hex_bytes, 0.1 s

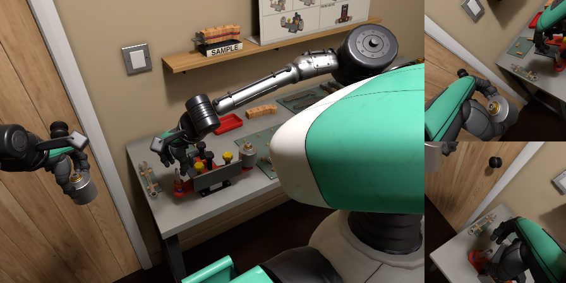R -118 473 505, -1 100 0, -71 -1 70, 40, tips 15 19 124, 24 74 126, 6 74 125, -10 40 66, -21 39 60. L -311 408 399, 0 100 1, 10 1 -99, 45, tips 15 -15 125, 24 -76 125, 6 -75 125, -10 -43 56, -22 -42 51. Base. Camera 627, -3 62 79, 100 5 0

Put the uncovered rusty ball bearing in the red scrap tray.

80280089B800800800962800800800800800800800800800800800800800800800800800800800800800AF0800800800800800800800800800800800800800800800800800800
